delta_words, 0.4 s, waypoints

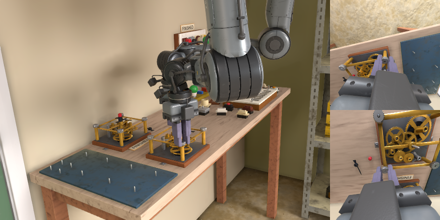R 8 380 1089, 0 100 0, -49 0 -87, 19. L 29 380 909, 0 100 0, -85 0 -53, 19. Base. Camera 455, -2 30 95, 100 6 0

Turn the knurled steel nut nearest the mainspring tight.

R left 1 down 1 away 1 cw 56 close 19 L down 1 away 1 cw 55 close 19 B500500500
